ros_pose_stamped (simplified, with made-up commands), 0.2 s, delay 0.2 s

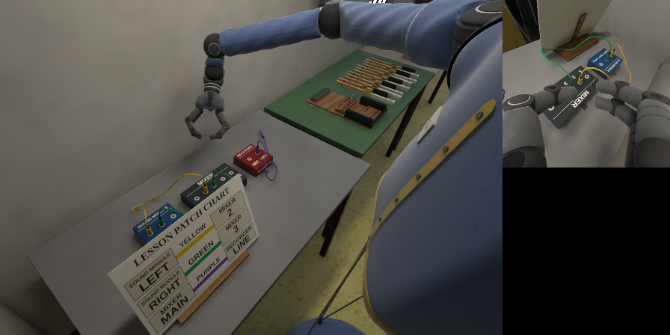R 751 -319 995, -24 76 -61, 92 38 10, 28, tips 0 -26 159, 15 24 160, -15 24 160. Base. Camera 272 409 1665, 27 -67 -69, -91 -40 4
pose: {position: {x: 0.7511, y: -0.3190, z: 0.9951}, orientation: {x: -0.481, y: -0.756, z: -0.285, w: 0.341}}
gripper: {position: 0.0277}
thumb: {thumb_x: 0.0000, thumb_y: -0.0258, thumb_z: 0.1589}
index: {index_x: 0.0152, index_y: 0.0243, index_z: 0.1601}
middle: {middle_x: -0.0152, middle_y: 0.0243, middle_z: 0.1600}
base: {forward: 0.0000, left: 0.0000, turn_left: 0.000}

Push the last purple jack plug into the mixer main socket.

pose: {position: {x: 0.7319, y: -0.4212, z: 0.9521}, orientation: {x: -0.469, y: -0.830, z: -0.213, w: 0.215}}
index: {index_x: 0.0152, index_y: 0.0242, index_z: 0.1601}
middle: {middle_x: -0.0152, middle_y: 0.0242, middle_z: 0.1601}
base: {forward: 0.0000, left: 0.0000, turn_left: 0.001}
